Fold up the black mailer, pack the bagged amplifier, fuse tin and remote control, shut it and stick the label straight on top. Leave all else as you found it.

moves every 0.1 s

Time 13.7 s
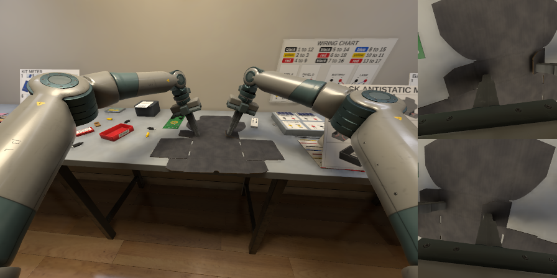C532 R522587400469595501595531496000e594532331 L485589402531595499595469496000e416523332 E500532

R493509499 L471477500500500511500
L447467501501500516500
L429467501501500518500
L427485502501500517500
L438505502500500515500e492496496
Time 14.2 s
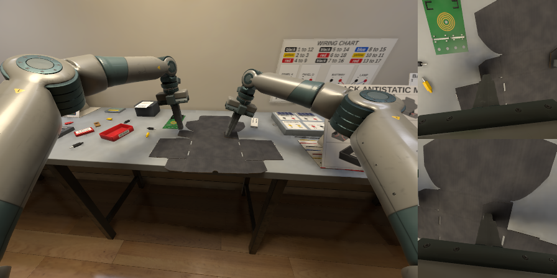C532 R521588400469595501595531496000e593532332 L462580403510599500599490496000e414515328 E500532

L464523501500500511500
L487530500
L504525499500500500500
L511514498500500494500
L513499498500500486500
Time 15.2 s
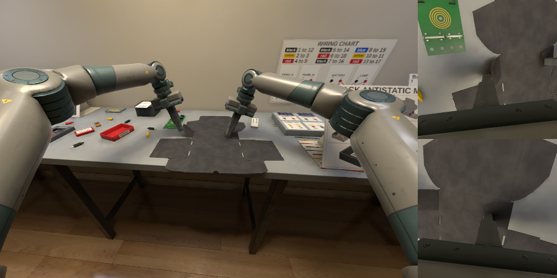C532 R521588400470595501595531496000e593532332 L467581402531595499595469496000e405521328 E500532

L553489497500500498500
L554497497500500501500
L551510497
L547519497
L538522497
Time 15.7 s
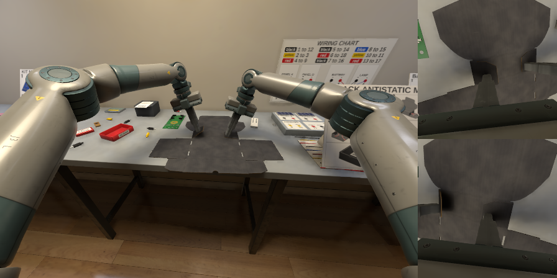C532 R521588400469595501595531496000e593532331 L487583402530595498595470496000e418520331 E500532

R501500499 L527520498
R508489499500500498500 L515515498
R517476499500500496500 L505506499
R532465498500500493500 L494490499501500502500
R545464496500500490500 L484477499501500504500e504487496
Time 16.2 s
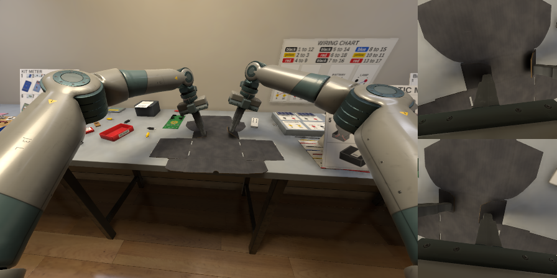C532 R527580400474596501596526496000e593529330 L492586401529596499595471496000e422522332 E500532

R556473493500500489500 L468466500501500507500e502480493
R561482486500500489500 L455464500500500509500
R557492468499500489500e537488479 L443472498500500511500
R548501447499500488500e547489472 L439482492500500511500
R535508433499500489500e550491468 L442493474501500511500
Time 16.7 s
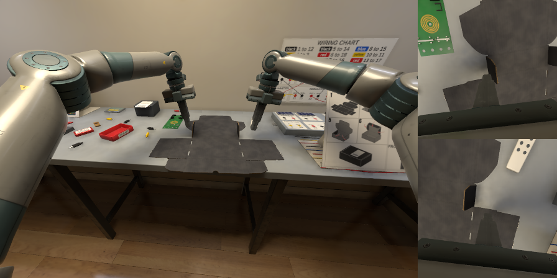C532 R550575389489599501599511496000e606522322 L472575400517599499599483496000e418513328 E500532

R524512426499500491500e548496468 L449499454501500511500
R515517423499500493500e543500470 L458506437501500510500
R509520422499500495500e538502472 L467512427500500509500
R506522427499500496500 L476518422499500507500
R504519437499500497500 L483522421499500505500e461486470
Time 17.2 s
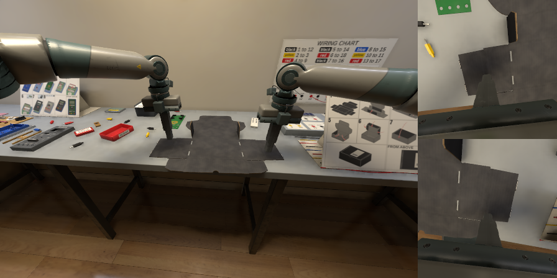C532 R556583359499600502600501496000e625521309 L456579374503600501600497496000e396503315 E500532

R502513456 L487522428499500504500
R500507475 L490519437499500503500
L493513456
L497507476
R499500499499500500500
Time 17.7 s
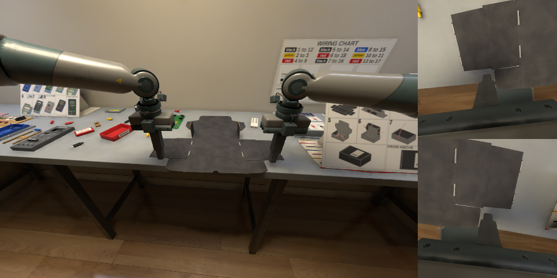C532 R557586350500600501600500496000e629522305 L453586354500600501600500496000e385500306 E500532

hold
hold
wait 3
L501499499
hold
hold
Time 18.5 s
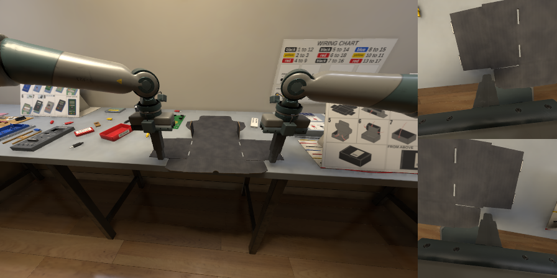C532 R557586350500600500600500496000e629522306 L454586354500600500600500496000e385500306 E500532

hold
R499505499 L501506499
R498511499 L502512499
R495513499 L505514499e507503507
R493511500 L507511500e508502507
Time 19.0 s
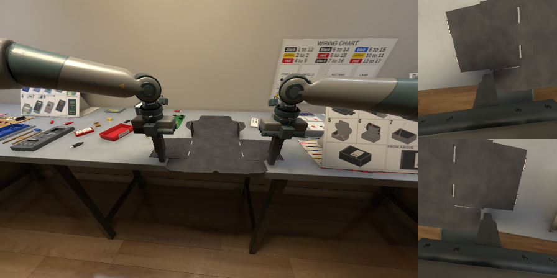C532 R556589350500600500600500496000e629523306 L455589354500600500600500496000e386501307 E500532

R493506499 L507506499
R494502499 L506502498
R495499499
R497497499 L502497499
R497491500 L503491499
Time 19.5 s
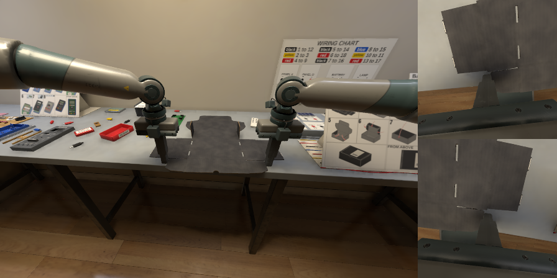C532 R554590350500600500600500496000e628523308 L456590354500600500600500496000e388501308 E500532

R496485500 L504485499
R493479500 L506479499
R491476499 L509476499
R488476499 L511477499
R489479499 L510481499
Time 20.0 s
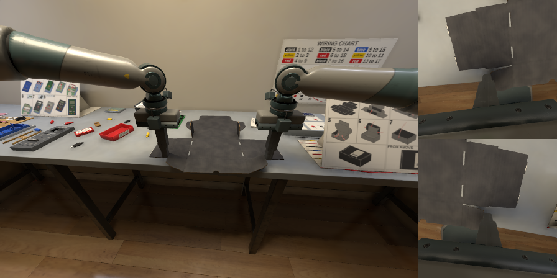C532 R552582351501600500600499496000e626520308 L458582354499600500600501496000e389498308 E500532

R495482499500500503500e498492498 L500493499e501497498
R498484499500500506500 L489504499
R484489500501500511500 L485513499
R463497500501500516500 L487518499500500498500
R443512502501500519500 L492519500
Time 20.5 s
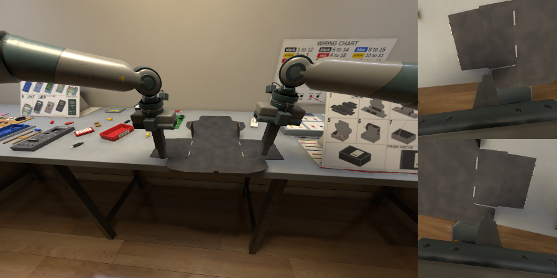C532 R544578351488599501599512496000e626519307 L455585354501600500600499496000e387499307 E500532

R436525502500500520500e491524519 L496517500
R447533501500500517500e494525516 L499511500
R465533500501500512500 L500505499500500499500
R483523499501500507500 L504502498500500496500
L509500498500500491500
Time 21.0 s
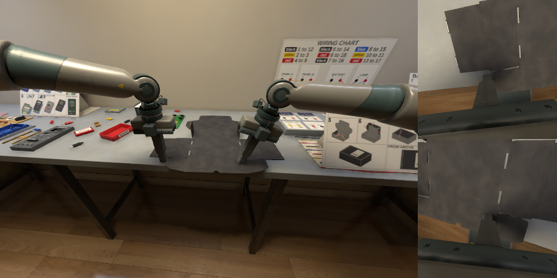C532 R528589352470595501595530496000e624527313 L455589354504600499600496496000e385502307 E500532

R498504499 L512494498500500485500
L514486499500500479500e471519491
L518480499499500478500
L524477499499500481500
L536478498499500488500
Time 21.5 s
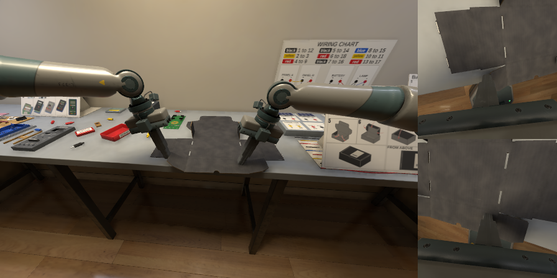C532 R528589352470595502595530496000e625528313 L461583354529596499596471497000e375509304 E500532

L547481497e523492513
L553490497e536486519
R501503499 L553498497501501501500
L551510497
L547518497
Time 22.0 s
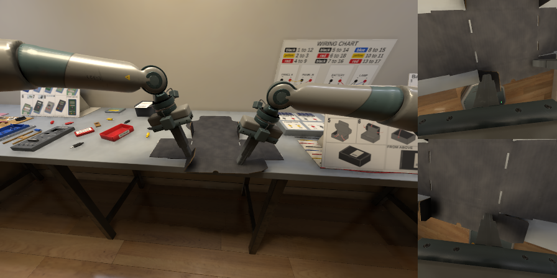C532 R527589352469595501595532496000e624528313 L482582353530595499595470496000e387504311 E500532

L538521497
R503501499500500499500 L527520498e523504515
R513490499500500495500 L516514498
R529477498500500489500 L507509499
R553468497499500484500
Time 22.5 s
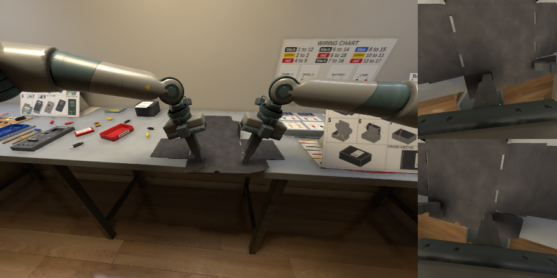C532 R532585351475597501597525496000e624526312 L491588353530595499595470496000e396504316 E500532

R570467496499500481500
R572485496499500482500e517488479
R561505496499500485500e515497484 L500503499499500500500
R537523497499500489500
R514531499
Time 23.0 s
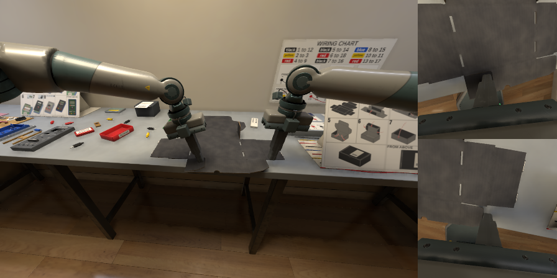C532 R556584350495600500600505496000e630522304 L491588353530595499595470496000e396505316 E500532

R497525500500500500500
R488514500501500506500
R486498500501500514500
R486487499501500520500
R481480500501500522500
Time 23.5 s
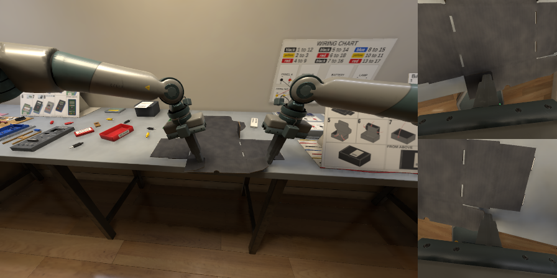C532 R553587351481598501598519496000e634527303 L491588353530595499595470496000e396505316 E500532

R475477500501500519500
R463477501501500513500e494497505
R452481501
R447489502500500502500
R447497502500500499500
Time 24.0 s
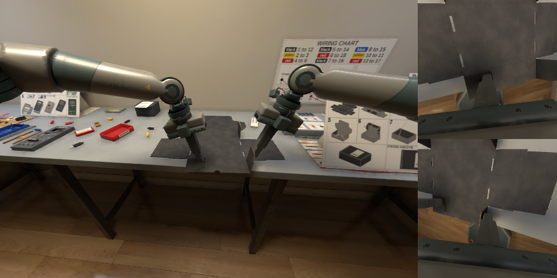C532 R537579351468595501595532496000e632526305 L491587353531595499595469496000e396505316 E500532

R449510501
R452518501e466497528
R462521500e473501522
R472520500 L498501499
R484514500 L491489499500500502500
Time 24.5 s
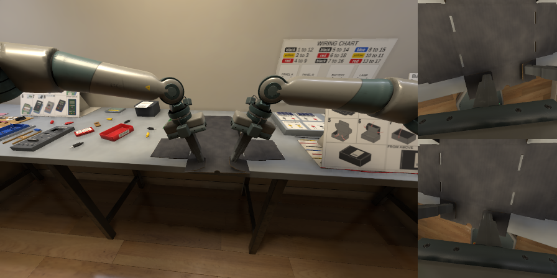C532 R520587352469595501595531496000e619524316 L491587353531595498595469496000e396505316 E500532

R494506500 L482476499500500504500
R506490499500500499500 L467466500501500507500e490483483
R516477498500500496500 L454464501501500510500e487481480
R532466498500500493500 L444472503501500511500e482486479
R545464497500500490500 L441481505500497510500e481492482
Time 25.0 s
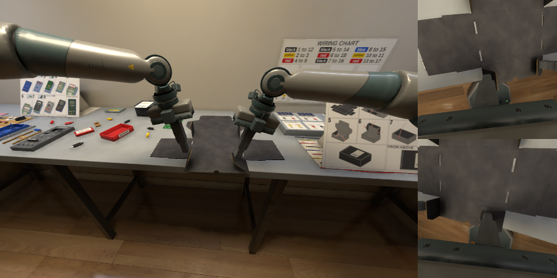C532 R526580352474597501596526496000e619522314 L475576354520598499598480496000e392499309 E500532

R555473498500500490500 L450490517498484509500
R557482503500500490500 L464495529497470508500
R551490522 L480498538497458507500e522490506
R537495542500500497500 L492500542497453506500e532489511
R507499553501501503500 L497500543497451505500e535494515
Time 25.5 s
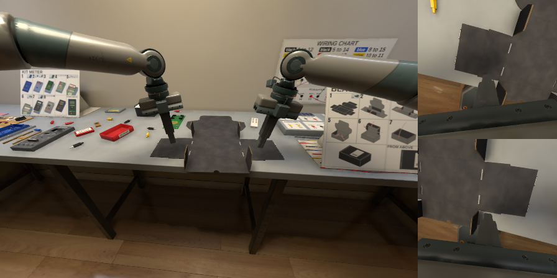C532 R546574360483598501598517496000e625520308 L463574367510600501590491543000e393495308 E500532

R474503551503501507500 L498500544497451504500e533503520
R444504537505501511500 L498500543498450504500e532510523
R425504522506502513500e468506526 L498501542498450504500e531515525
R416504512507502514500e468506524 L498500542498450504500
R413503507507502515500e467507523 L499501543498452504500e536521527
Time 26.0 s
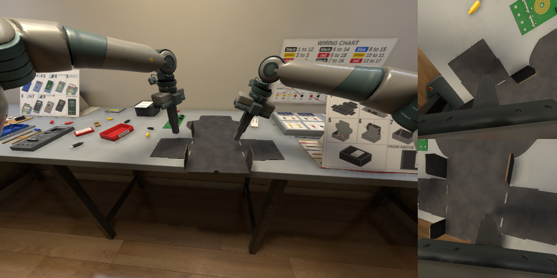C532 R522576373468594507594533496000e614522318 L463574385503600501539498592000e407498316 E500532

R413504506507502515500e466509523 L505507550498459503500e545530532
R414504506507502516500e467510522 L512515555499469502500
R419507502506502515500 L519523551500481502500
R426510498504501515500 L523526539
R436512494503501514500 L519519522501497501500
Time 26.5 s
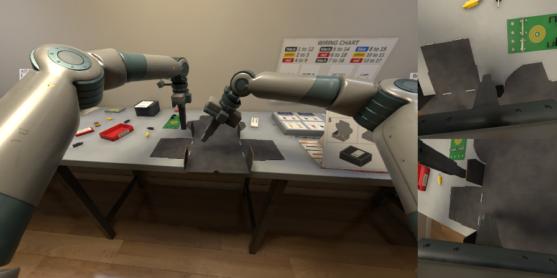C532 R490579374450585515586551496000e601525326 L469582405500600499504501600000e427511329 E500532

R447514491502500512500 L511510509
R464510492501500509500
R481505494
R493501497
hold
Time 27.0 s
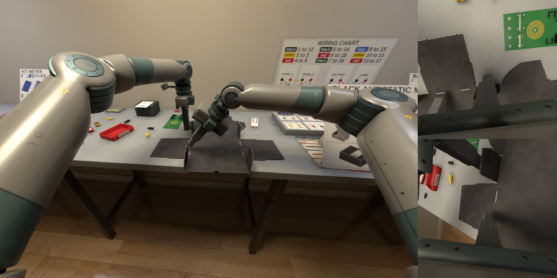C532 R478583372442580516581559497000e596531330 L470584406499600500504500600000e431514331 E500532

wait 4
L499499499
hold
hold
R500506499e499502501 L500499499500500500540
R501513500 L501499499500499500540
R501518500 L501499499500499500540
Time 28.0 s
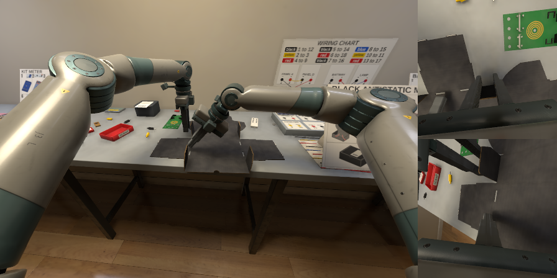C532 R478584372442580516581559497000e596531330 L470583407499600500504500600040e431515331 E500532

R500518499 L502499498500500500528
R500512499 L507499498
L515499497
R500504499 L520499498
L520500498
